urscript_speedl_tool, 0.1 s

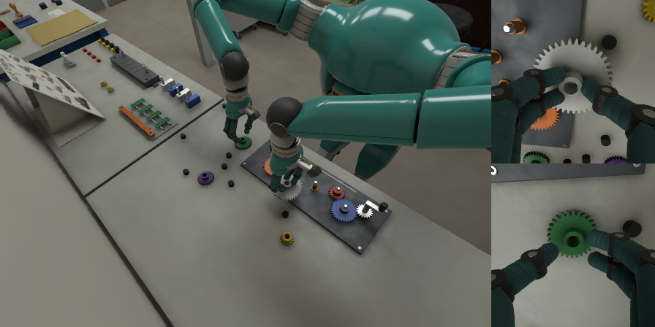R -73 592 576, -3 100 -4, -70 -5 -71, 27, tips 0 -23 145, 12 21 147, -12 22 147. L 49 556 355, 3 100 4, -69 5 -72, 14, tips 0 16 145, 12 -15 146, -12 -15 146. Base. Camera 639, -8 79 61, 99 10 0

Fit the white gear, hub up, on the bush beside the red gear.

speedl(in_tool([0.000, 0.000, 0.000, 0.00, 0.00, 0.00]), a=5) # right
rq_move(200) # right
set_thumb([0.000, 0.000, 0.000]) # right
set_index([0.000, 0.000, 0.000]) # right
set_middle([0.000, 0.000, 0.000]) # right
speedl(in_tool([0.105, -0.166, 0.010, 0.00, 0.00, 0.00]), a=5) # left
rq_move(255) # left
set_thumb([0.000, 0.000, 0.000]) # left
set_index([0.000, 0.000, 0.000]) # left
set_middle([0.000, 0.000, 0.000]) # left
set_base([0.000, 0.000, 0.00])
